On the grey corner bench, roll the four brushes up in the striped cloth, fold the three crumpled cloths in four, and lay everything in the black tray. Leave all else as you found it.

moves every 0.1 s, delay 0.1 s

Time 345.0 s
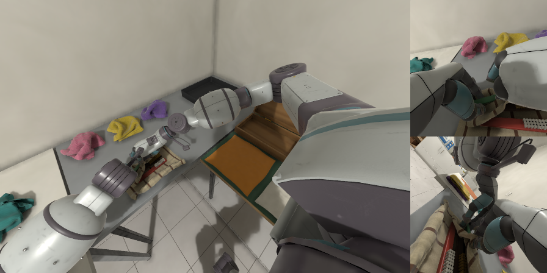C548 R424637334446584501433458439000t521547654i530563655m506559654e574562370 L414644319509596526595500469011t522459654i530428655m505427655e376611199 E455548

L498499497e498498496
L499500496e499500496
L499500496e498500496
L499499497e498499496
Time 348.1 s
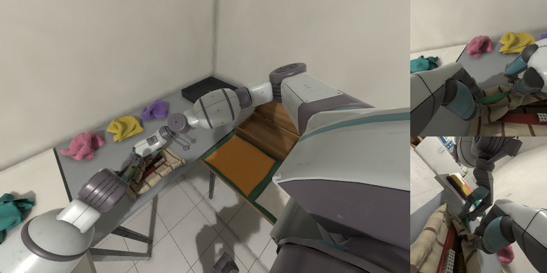C548 R424637334446584501433458439000t521547654i530563655m506559654e574562370 L411642311509596526595500469011t522459654i530428655m505427655e373609190 E455548

L499500497
L499500497
L499500497
L499499497
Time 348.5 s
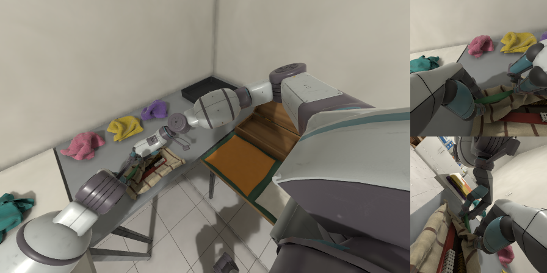C548 R424637334446584501433458439000t521547654i530563655m506559654e574562370 L411642310509596526595500469011t522459654i530428655m505427655e373609189 E455548

L499499497
L499500497
L499500497
L499500497
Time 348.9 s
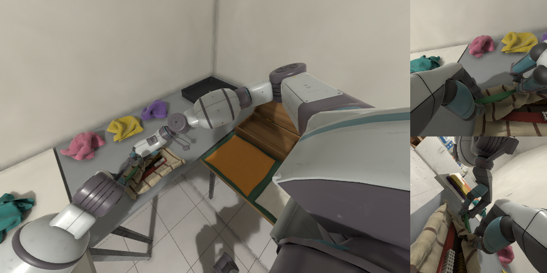C548 R424637334446584501433458439000t521547654i530563655m506559654e574562370 L410642309509596526595500469011t522459654i530428655m505427655e373609188 E455548

L499500497
L499500497
L499499496
L499499496
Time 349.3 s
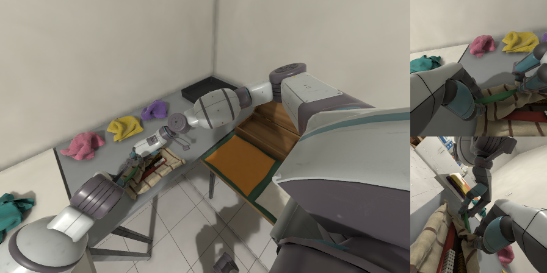C548 R424637334446584501433458439000t521547654i530563655m506559654e574562370 L410642307509596526595500469011t522459654i530428655m505427655e373609186 E455548

L499499497
L500500497
L500500497
L499500498
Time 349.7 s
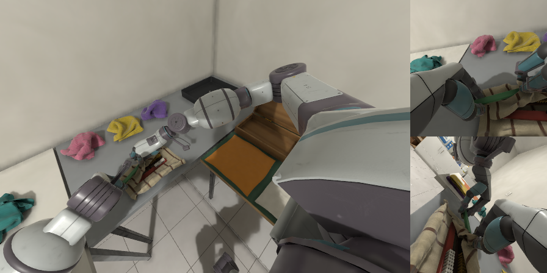C548 R424637334446584501433458439000t521547654i530563655m506559654e574562370 L409642306509596526595500469011t522459654i530428655m505427655e372608185 E455548

hold
hold
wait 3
L500499499
L499499497e497496499
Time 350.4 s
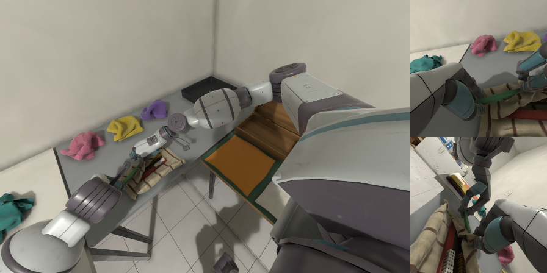C548 R424637334446584501433458439000t521547654i530563655m506559654e574562370 L409642305509596526595500469011t522459654i530428655m505427655e372608184 E455548

L499499496
L499499495
L498499495
L498499496499500500500
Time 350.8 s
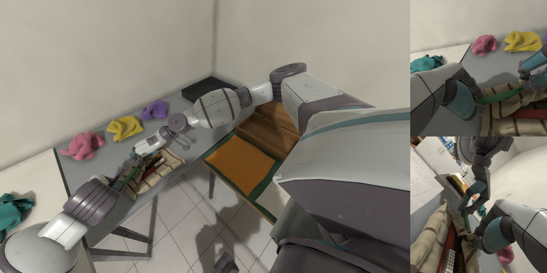C548 R424636334446584501433458439000t521547654i530563655m506559654e574562370 L409641304509596526595500469011t522459654i530428655m505427655e371607183 E455548

L499499496
L499499496
L499500496
L499500496
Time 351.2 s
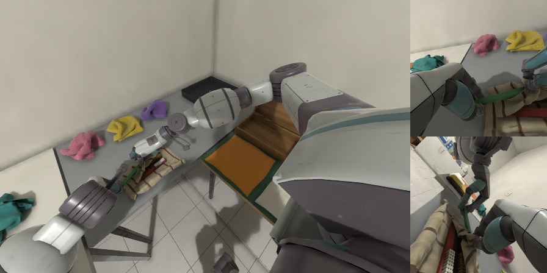C548 R424637334446584501433458439000t521547654i530563655m506559654e574562370 L408641302509596526595500469011t522459654i530428655m505427655e371606181 E455548

L499499495
L498499495
L498499496
L498500496
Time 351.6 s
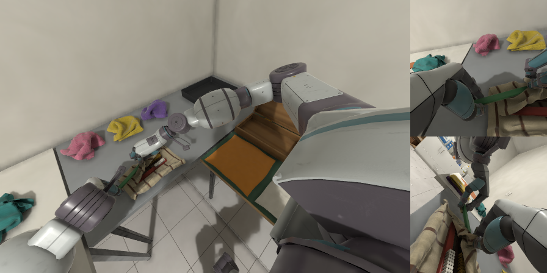C548 R424636334446584501433458439000t521547654i530563655m506559654e574562370 L408640300509596526595500469011t522459654i530428655m505427655e371606179 E455548

L499499496
L499499496
L499499496
L499499496
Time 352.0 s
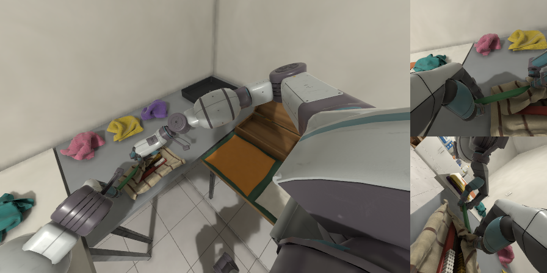C548 R424636334446584501433458439000t521547654i530563655m506559654e574562370 L407640298509596526595500469011t522459654i530428655m505427655e370605177 E455548

L498499496
L498499495
L498499495
L499499496
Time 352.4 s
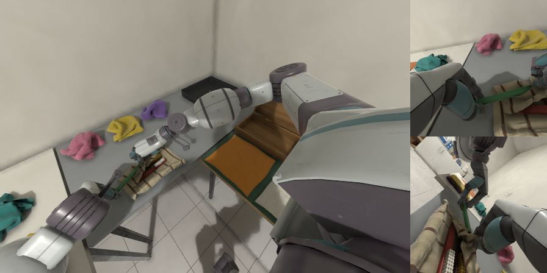C548 R424636334446584501433458439000t521547654i530563655m506559654e574562370 L406640296509596526595500469011t522459654i530428655m505427655e370605175 E455548

L499499496
L499499496
L498499496e498495495
L498500496e498495495
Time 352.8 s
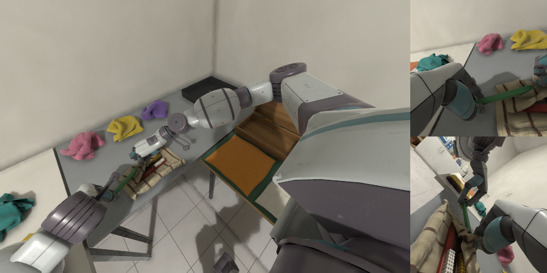C548 R424636334446584501433458439000t521547654i530563655m506559654e574562370 L406639295509596526595500469011t522459654i530428655m505427655e370604173 E455548

L498499495e498496495
L499500495
L499499496
L499499496
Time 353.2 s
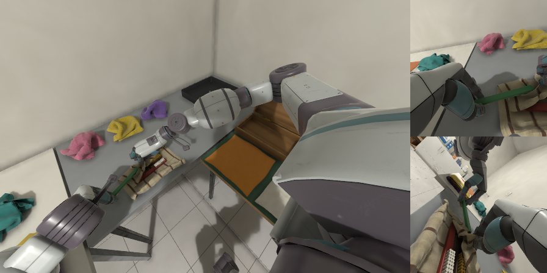C548 R424637334446584501433458439000t521547654i530563655m506559654e574562370 L405639293509596526595500469011t522459654i530428655m505427655e369602170 E455548

L499499496
L498499496
L498499496
L498499495
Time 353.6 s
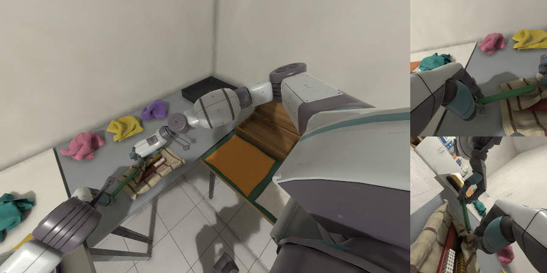C548 R424637334446584501433458439000t521547654i530563655m506559654e574562370 L405639291509596526595500469011t522459654i530428655m505427655e369602169 E455548

L499499495
L499499496
L499500497
hold
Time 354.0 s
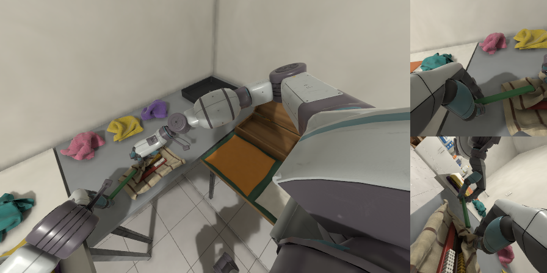C548 R424637334446584501433458439000t521547654i530563655m506559654e574562370 L404639289509596526595500469011t522459654i530428655m505427655e368601166 E455548

hold
hold
R499497501500500499500
R498493503500499498500
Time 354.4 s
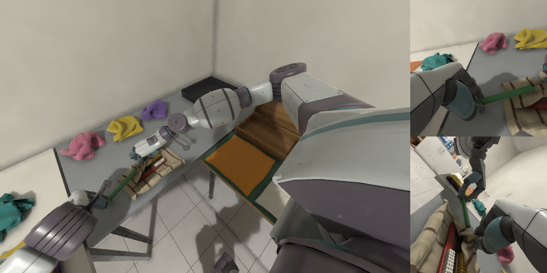C548 R424637334446584501433458439000t521547654i530563655m506559654e573562370 L404639289509596526595500469011t522459654i530428655m505427655e368601166 E455548

R497489505501499497500
R496489506501499495500
R494488507500499495500
R494490508500498495500 L500500500
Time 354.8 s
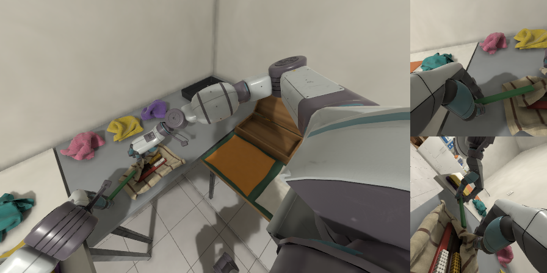C548 R423633336449586501432461438000t521547654i530563655m506559654e571556372 L404639289509596526595500469011t522459654i530428655m505427655e368601166 E455548

R494493509500498495500
R493495509500499495500e485485504
R493498509500499494500e484487504
R492498510500499495500e485491503
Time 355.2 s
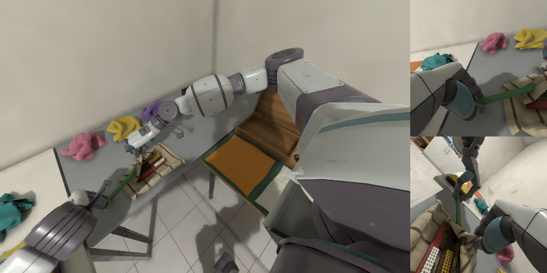C548 R421630339456590500431466436000t521547654i530563655m506559654e565551373 L404639289509596526595500469011t522459654i530428655m505427655e368601166 E455548

R492500510500499495500
R491499511500499495500
R490499511500499495500
R489499511499499495500
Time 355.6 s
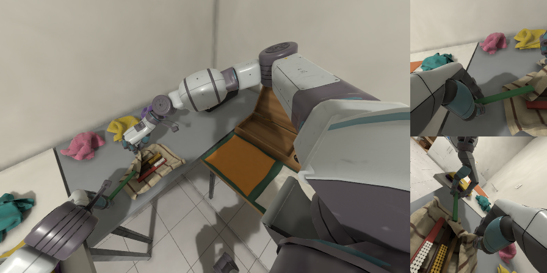C548 R418630344462593499430471435000t521547654i530563655m506560654e559548374 L404639289509596526595500469011t522459654i530428655m505427655e368601166 E455548

R490499511499499495500
R490500511500499495500
R490499511500499495500
R490499511500499495500e483495501
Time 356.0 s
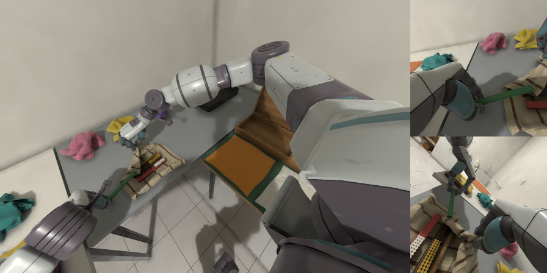C548 R413629349470595498429476434000t521547654i530563655m506560654e550547375 L404639289509596526595500469011t522459654i530428655m505427655e369601166 E455548

R490500511499500496500e483496501
R490500510499500496500e484497500
R492501510499499496500e484500500
R491501510499499496500e484501499
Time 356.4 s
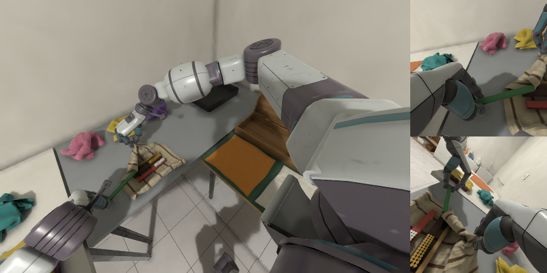C548 R410630353476597496428479434000t521547654i530563655m506560654e545546375 L404639289509596525595500469011t522459654i530428655m505427655e369601166 E455548

R492506509498499496500e484503499
R491504510498500496500
R492509509498500495500
R491507510498499496500
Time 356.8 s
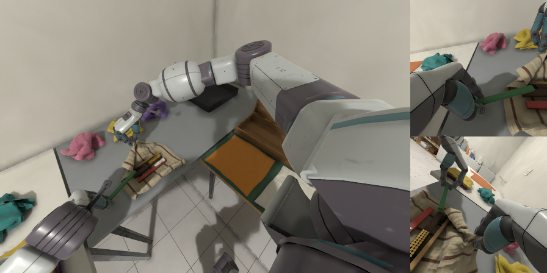C548 R406632357482598493428482433000t521547654i530563655m506560654e538548375 L404639289509596526595500469011t522459654i530428655m505427655e368601166 E455548

R492508509498499496500
R492509509498500496500
R491508509499499496500
R492509509499499496500
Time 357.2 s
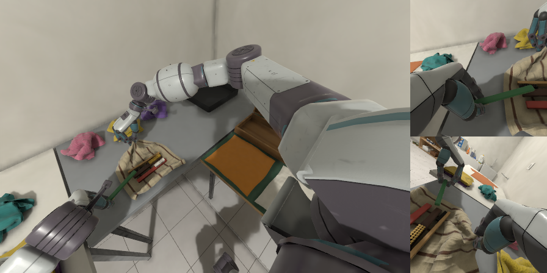C548 R403635361488599489427484433000t521547654i530563655m506560654e531550374 L404639289509596526595500469011t522459654i530428655m505427655e368601166 E455548

R492509508498499496500
R493509508498500496500e481503497
R492508508498500496500e481502496
R492508508498500495500e479504495
